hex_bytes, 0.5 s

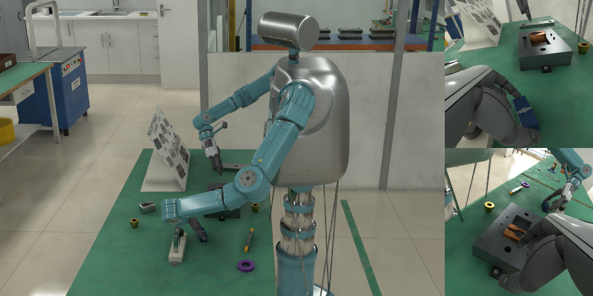R -19 881 1940, 34 94 -1, -6 1 -100, 34, tips 15 13 124, 15 80 126, 6 43 74. L -88 952 1559, 51 85 14, 27 0 -96, 42, tips 15 -8 124, 15 -85 125, 6 -44 74. Base. Camera 983, 0 38 93, 100 1 0

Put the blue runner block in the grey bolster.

800800800800800800A3B8008008008008008008008008008147FE7E0800800800CFD80D72B7E88178DC7E98007FF7B9800800800
